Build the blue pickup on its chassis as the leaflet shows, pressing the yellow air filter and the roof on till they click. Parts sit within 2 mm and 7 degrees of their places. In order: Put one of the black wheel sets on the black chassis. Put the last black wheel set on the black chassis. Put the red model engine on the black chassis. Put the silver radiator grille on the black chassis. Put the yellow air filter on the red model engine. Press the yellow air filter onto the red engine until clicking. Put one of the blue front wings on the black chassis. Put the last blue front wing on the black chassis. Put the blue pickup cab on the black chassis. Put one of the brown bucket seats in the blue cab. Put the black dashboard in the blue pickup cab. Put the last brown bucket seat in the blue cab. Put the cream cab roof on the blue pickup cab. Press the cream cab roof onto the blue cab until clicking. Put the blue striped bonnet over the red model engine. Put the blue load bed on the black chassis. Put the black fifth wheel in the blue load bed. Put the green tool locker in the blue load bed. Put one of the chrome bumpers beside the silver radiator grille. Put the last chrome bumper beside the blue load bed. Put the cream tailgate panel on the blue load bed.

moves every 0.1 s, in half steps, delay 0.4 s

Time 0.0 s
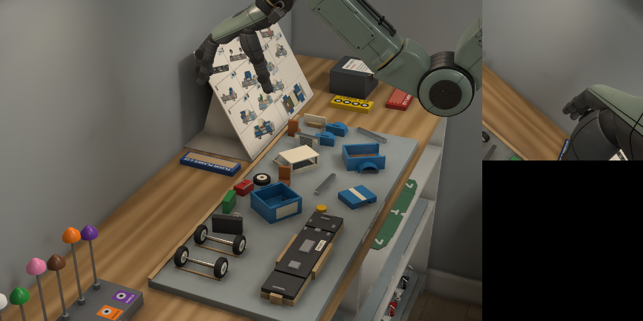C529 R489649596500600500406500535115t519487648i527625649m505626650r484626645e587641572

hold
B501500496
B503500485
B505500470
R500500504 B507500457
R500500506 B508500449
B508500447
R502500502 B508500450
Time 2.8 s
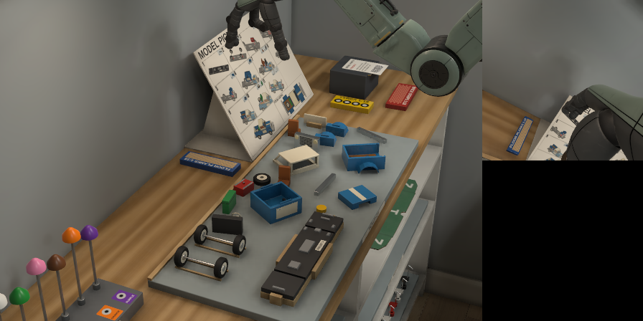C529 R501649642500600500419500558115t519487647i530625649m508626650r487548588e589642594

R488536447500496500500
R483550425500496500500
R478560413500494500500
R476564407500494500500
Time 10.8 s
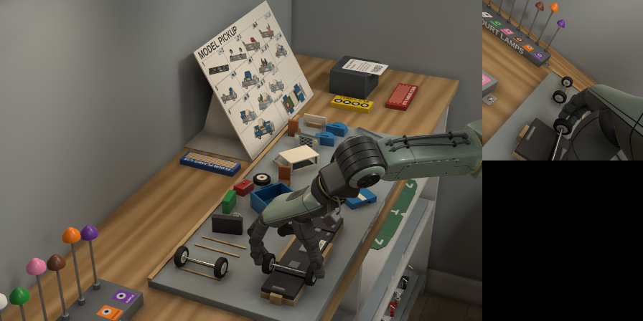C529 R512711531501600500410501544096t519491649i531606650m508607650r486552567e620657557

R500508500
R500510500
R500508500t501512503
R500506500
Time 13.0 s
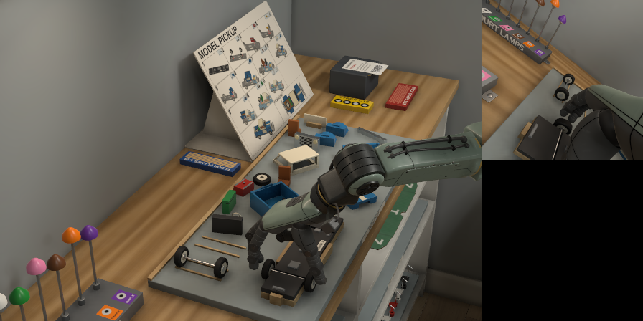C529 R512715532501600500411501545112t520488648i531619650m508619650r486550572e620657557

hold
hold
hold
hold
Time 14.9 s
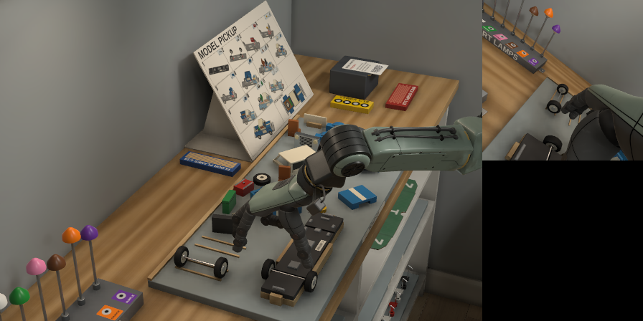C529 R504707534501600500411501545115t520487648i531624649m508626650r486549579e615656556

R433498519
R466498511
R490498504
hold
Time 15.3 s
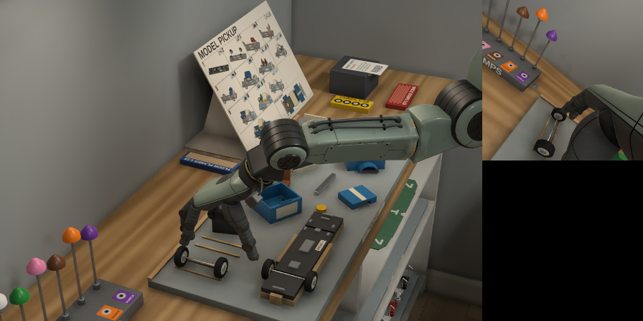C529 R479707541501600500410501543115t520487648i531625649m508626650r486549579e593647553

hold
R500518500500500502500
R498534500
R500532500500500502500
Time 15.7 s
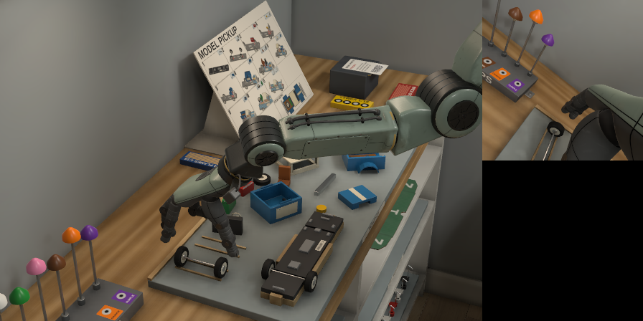C529 R472707543501600500410501543115t520487648i531625649m508626650r486549579e584642553

R500520498
R502514498
R502508500
R500506502
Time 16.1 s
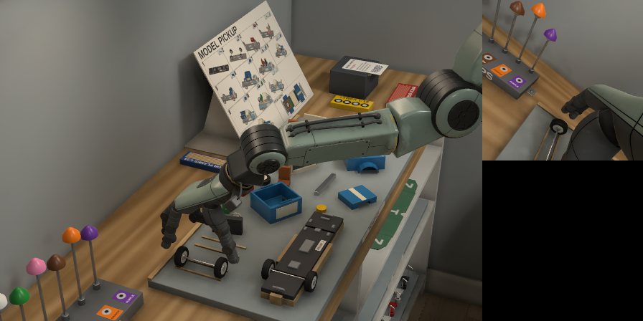C529 R472712543500600500410500543115t520487648i531625649m508626650r486549579e584642553

hold
R500504500
hold
R500502500
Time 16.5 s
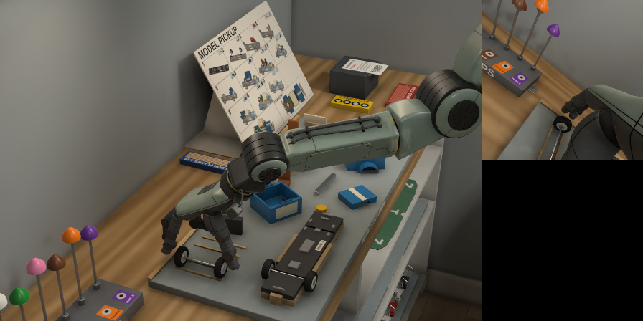C529 R472714542499600500410499543115t520487648i531625649m508626650r486549579e584642553

hold
hold
hold
Rt500507501i500497501m500497500
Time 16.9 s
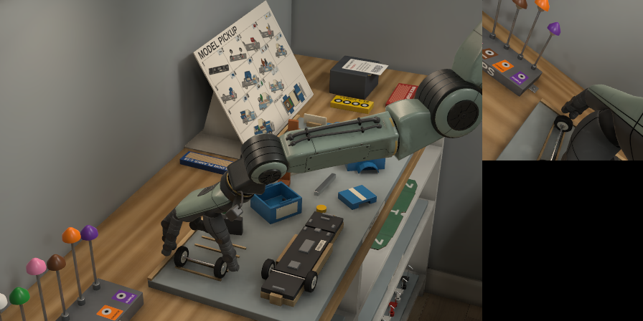C529 R472715542499600500410499543115t520487648i531625649m508626650r486549579e584642553

Rt500509501i500495501m500495500
Rm500495500
Rt499505500i500496500m500495500
Rt499505500i500497500m500495500
Ri500496500m500495500
Rt500505500i500496500m500495500
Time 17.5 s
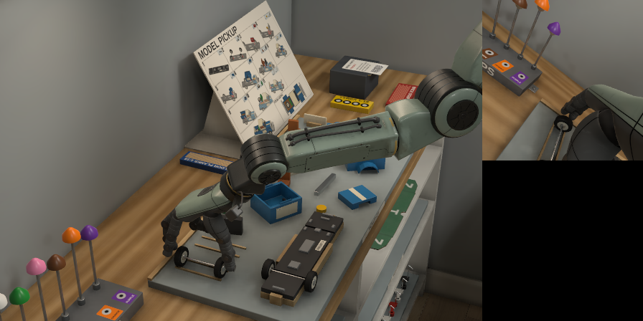C529 R472715543499600500410499543108t520495649i531621650m508622650r486549579e584642553

Rt500505500m500495500
Rt500502500i500501500m500499500
Rt500507501i500499500m500498500r500500499
Rt500512501i500496501m500495500r500500496
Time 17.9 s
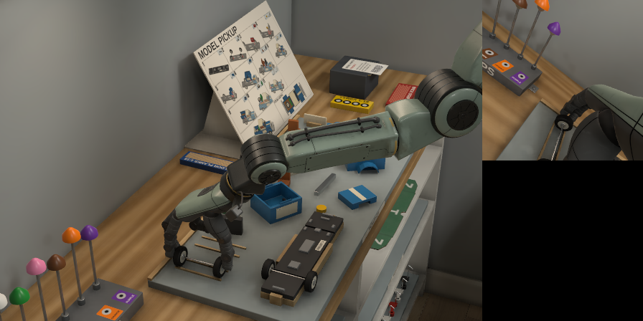C529 R472715543499600500410499543098t519500649i531616650m508616650r486549579e584642553

Rt500514501i500494501m500493500
Rr500500496
Ri500494501m500492500r500500497
Rr500500497
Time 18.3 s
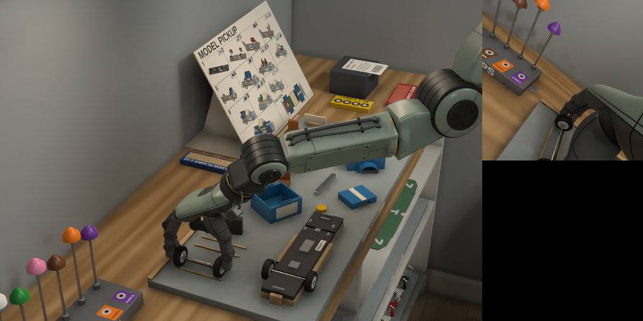C529 R472715543499600500410499543096t519501649i531616650m508616650r486549579e584642553

Rr500501497
hold
R502490500r500501497
R504474500
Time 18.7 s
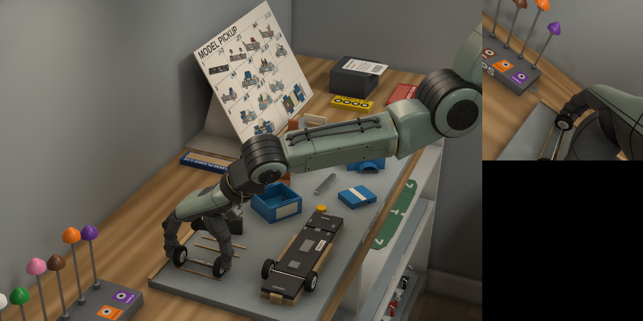C529 R472715543499600500410499543094t519502649i531616650m508616650r486549574e584642553

R516464507r500501497
R539460516
R561464525
R579474533t501513501r500501499
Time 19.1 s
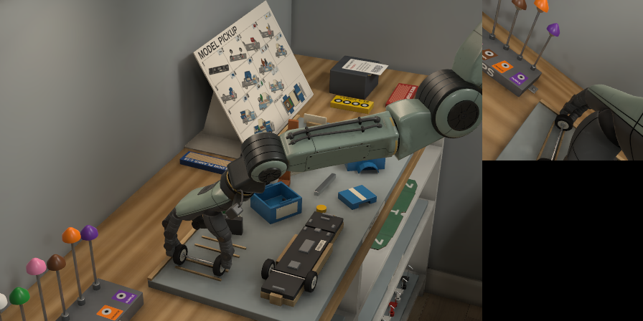C529 R472714543499600500410499543094t519502649i531615650m508616650r486550571e584642553

R592484540
R602488544
R608488547
R612490547
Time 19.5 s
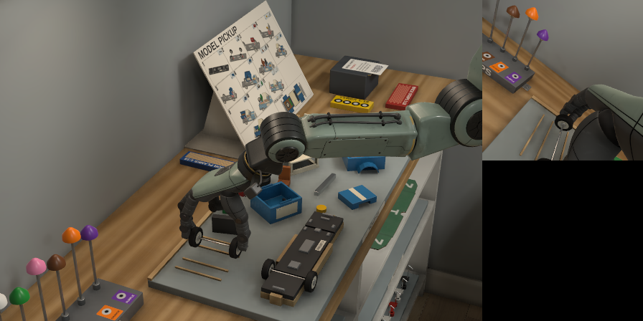C529 R482706546499600500410499543094t519502649i531615650m508616650r486551568e594648555

R614492547
R610496545
R600504542502502498500
R575520531
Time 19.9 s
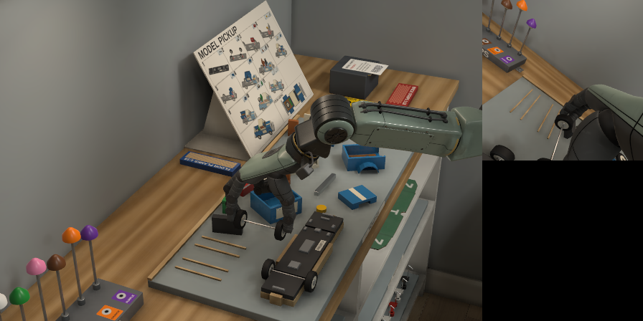C529 R505703556498600500410499543094t520502649i531616650m508616650r486551568e616657561

R545536520
R522546509
R506546502
R500530500
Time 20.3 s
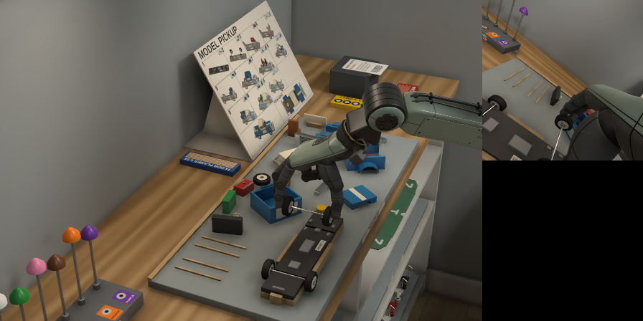C529 R529703566498600500410498543094t520502649i531616650m508616650r486551568e643660566

hold
hold
hold
hold
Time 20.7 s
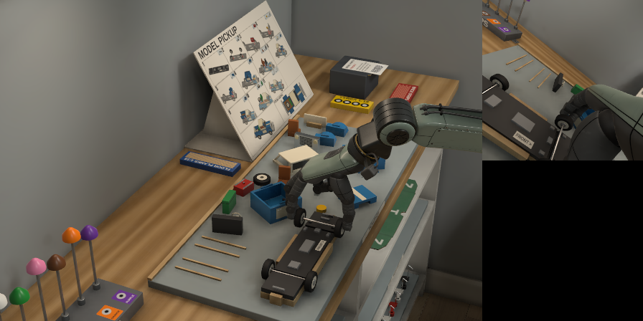C529 R531711567499600500410499543094t520502649i531616650m508616650r486551568e647659566

R500502500
R500504500
R500504500
R500504500
R500506500
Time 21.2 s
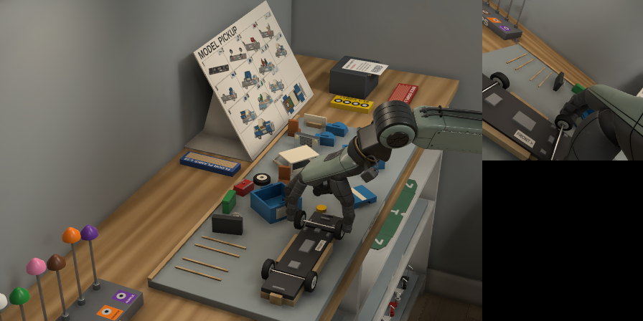C529 R531712567499600500410499543094t520502649i531616650m508616650r486551568e647659566

R500508500t499513500
R500510502
R500510502
R500506500
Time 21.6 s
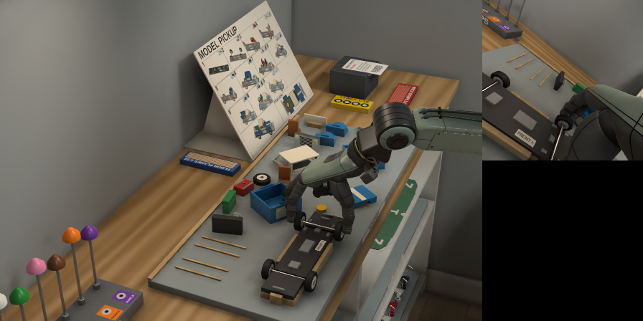C529 R531713567499600500410499544094t520502649i531616650m508616650r486551568e647659566

R500504500
hold
hold
Rt501510501i499496501m500494501
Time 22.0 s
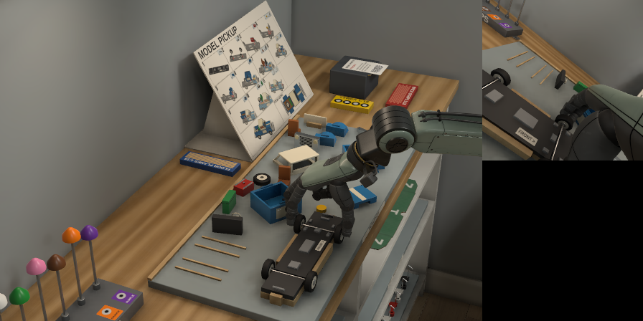C529 R531715567499600500410499544094t519502649i531616650m508616650r486551568e647659566

Rt500504500i500498500m500498500
Rt500499500i500501500m500501500
hold
Rt500499500i500501500m500501500
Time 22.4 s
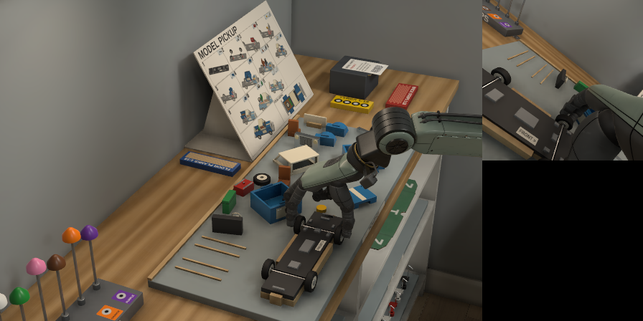C529 R531715567499600500410499544094t519502649i531615650m508616650r486551568e647659566

Ri500501500m500501500
Rt500498500i500503500m500503500
Rt500492500i500505500m500506500r500499503
Rt500490500i500506499m500507500r500499506
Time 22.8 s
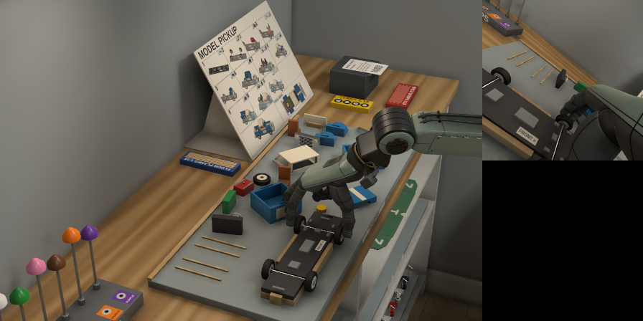C529 R531715567499600500410499544098t519500648i531617650m508617650r486551568e647659566

Rt501492500i500504499m500504500r500499506
Rm499500500r500499507
Ri500502499m500499500r500499506
R500498500m500499500r500498505
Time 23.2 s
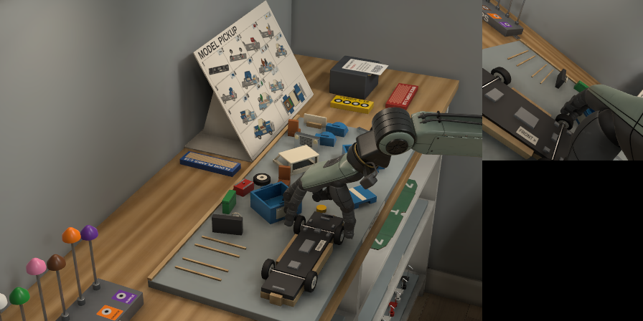C529 R531715567499600500410499544108t519495648i531622650m508621650r486551569e647659566

R500486500r500499503
R500472500
R500460500
R500456500i500504499
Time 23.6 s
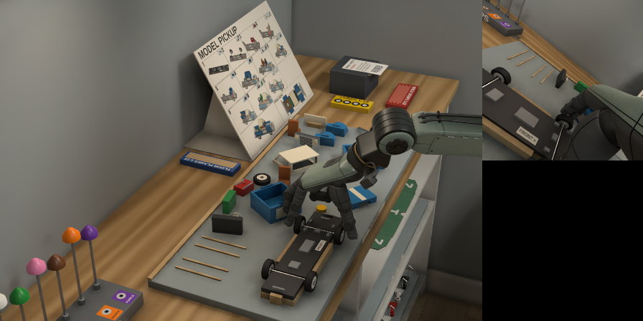C529 R531715567499600500410499544113t519490648i531620651m508623650r486549578e647659566

R500472500
hold
hold
R500500500
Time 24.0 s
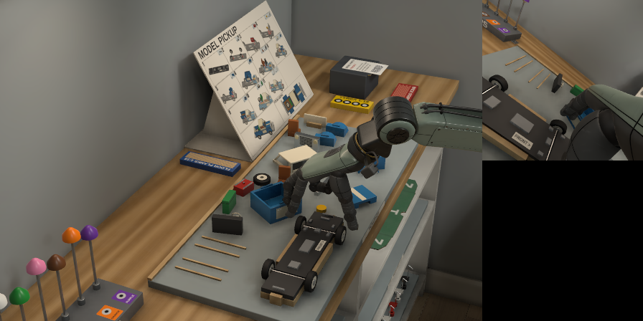C529 R531709567499600500410499544112t519489648i531619651m508623650r486548580e647659566

R498500502t500503500m500498500
R485500517t500506500i500496500m500495500
R470500537500504500500t500509500i500493500m500492500
R458500550500508500500t500510500i500491499m500490500
R454500554500508500500t500511500i500491499m500489500
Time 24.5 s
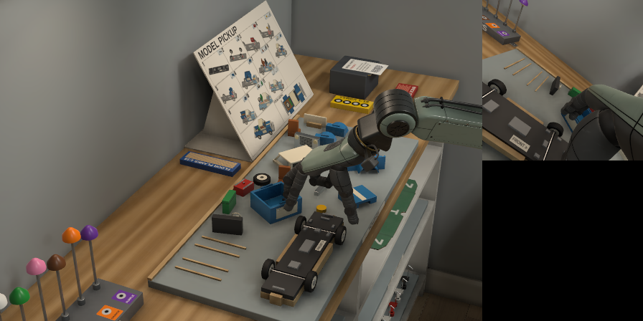C529 R531706567499600500410499544114t519490648i531622650m508623650r486548580e646659566

R458500548500506500500t500511500i500490500m500489500
R466498541500506500500t500511500i500489500m500489500
R473498535t500511500i500489500m500489500
R475500531502504500500t500512500i500489500m500489500
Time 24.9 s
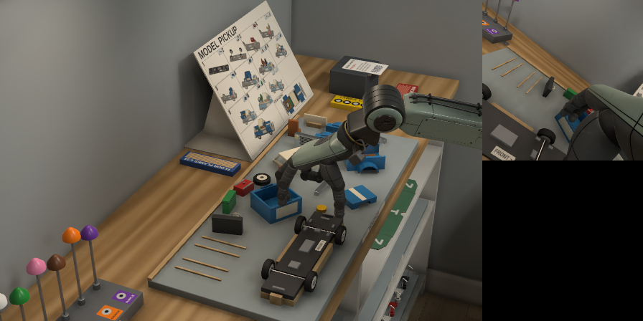C529 R526706574499600500411499546097t520499649i530615650m508615650r486548580e640660566

R475500531502506502500t500510500i500489500m500488500
R475500531500506502500t500509500i500489500m500488500
R473500531500504500500t500509500i500489500m500489500
R475500531500504500500t500508500i500495500m500495500
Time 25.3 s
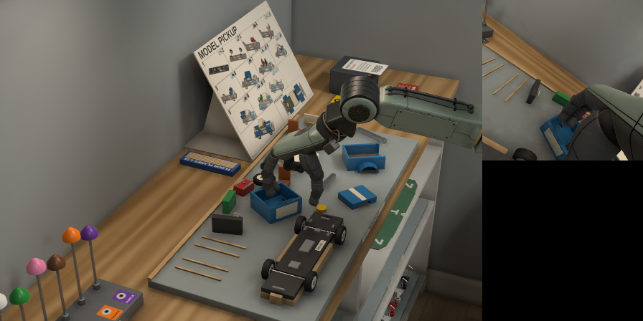C529 R518706584500600500413500549070t520512649i530602650m508601650r486548580e631659566

R475500531500504500500t500502500i500495500m500496500
R475500531502504500500t500502500
R473498529502504500500
R475500531500504500500t499500500
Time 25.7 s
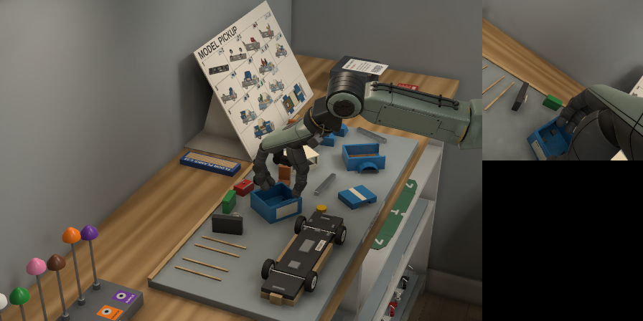C529 R512707591500600500415500553045t520524649i530588650m508587650r486548580e625658568

R475500531500504500500t500501500
R475500531500504500500
R475500531500504502500
R475498529500504502500
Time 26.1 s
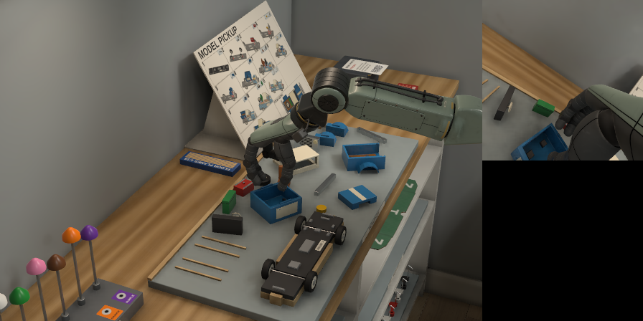C529 R506707597500600500417500555036t520528649i530583650m508583650r486548580e618657570

R477500527500504500500
R479498525500504500500
R481500521502504500500
R483500519
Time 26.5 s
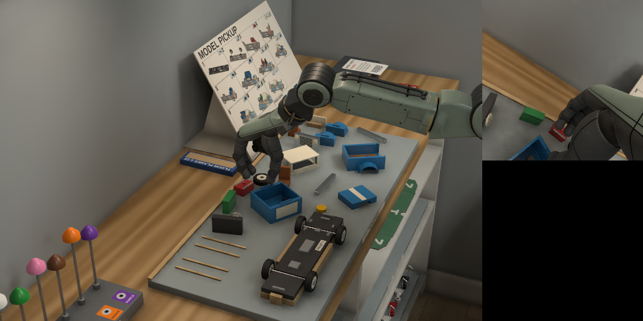C529 R500707604500600500418500558036t519528649i530583650m508583650r486548580e612655572

R487500517500502500500
R489498514
R492500510500502500500
R494500508
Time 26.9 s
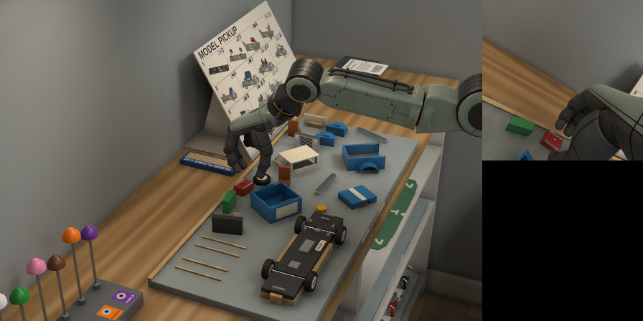C529 R495707610500600500420500560035t519529649i530583650m508583650r486548580e606653574

R496498506
hold
R500500500
hold
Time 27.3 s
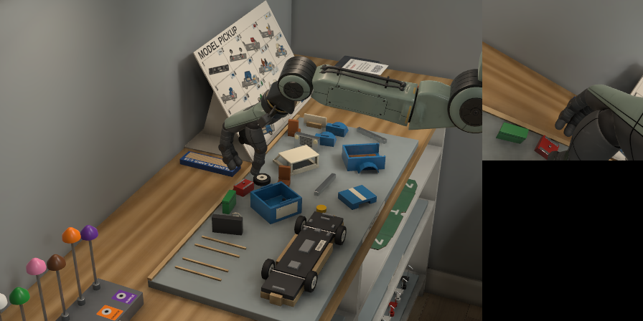C529 R493707613500600500421501561035t519529649i530583650m508583650r486548580e603652576

R500502500
R500512500
R500522500502502502500
R500526500
R500528500500500500500
R500528502
